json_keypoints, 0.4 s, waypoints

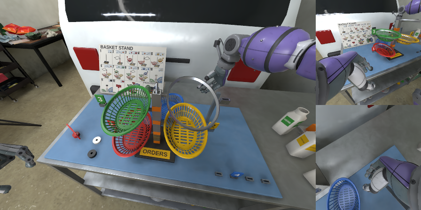R 641 -277 929, 2 70 -71, 15 -70 -69, 21, tips 15 29 125, 24 65 126, 6 65 125, -10 40 66. L 310 326 951, -17 -47 -87, -94 34 0, 40, tips 15 -19 125, 24 -75 126, 6 -75 126, -10 -41 66. Base. Head -6 44. Camera 180 -9 1276, 72 -8 -69, -11 -99 0
{"right": {"points": [637.9, -361.2, 1014.5, 637.4, -262.4, 943.5, 643.7, -291.2, 915.1], "thumb": [15.1, 28.8, 124.6], "index": [23.6, 64.9, 125.9], "middle": [6.5, 64.5, 124.8], "ring": [-10.0, 40.3, 66.3]}, "left": {"points": [330.5, 383.1, 1054.7, 281.9, 336.7, 950.8, 338.7, 316.1, 951.0], "thumb": [14.9, -19.3, 124.7], "index": [23.7, -74.7, 126.0], "middle": [5.9, -74.7, 125.6], "ring": [-10.0, -40.6, 65.9]}, "base": [0.0, 0.0, 0.000], "head": [-0.107, 0.760]}

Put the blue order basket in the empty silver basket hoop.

{"right": {"points": [643.7, -306.0, 948.1, 661.9, -209.5, 876.1, 656.1, -238.3, 847.7], "thumb": [15.0, 28.3, 124.0], "index": [23.6, 65.1, 126.0], "middle": [6.5, 65.3, 124.9], "ring": [-10.0, 40.3, 66.6]}, "left": {"points": [330.1, 383.9, 1054.4, 281.3, 337.7, 950.5, 338.4, 316.9, 950.6], "thumb": [15.0, -18.6, 124.8], "index": [23.7, -75.2, 125.9], "middle": [5.9, -74.6, 125.6], "ring": [-10.0, -40.6, 66.0]}, "base": [-0.1, 0.1, 0.000], "head": [-0.110, 0.760]}
